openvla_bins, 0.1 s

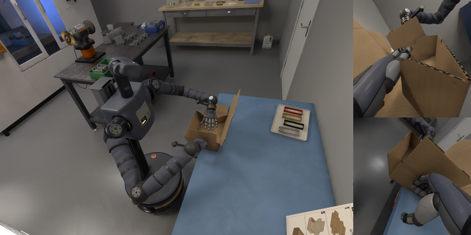R 126 200 1101, 16 66 73, 37 -73 58, 60, tips 15 11 124, 21 88 125, 4 83 126, -13 83 122, -27 86 109. L 203 78 1287, -16 98 16, 12 -14 98, 30, tips 55 -104 75, 27 -144 96, 4 -154 101, -17 -145 97, -41 -126 79. Base. Camera 1783, -12 -73 -67

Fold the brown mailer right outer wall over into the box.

128 128 129 128 128 128 155 128 128 128 128 128 128 128 128 128 128 128 128 128 128 128 128 128 128 128 128 128 79 128 128 128 128 128 128 128 128 128 128 128 128 128 128 128 128 128 128
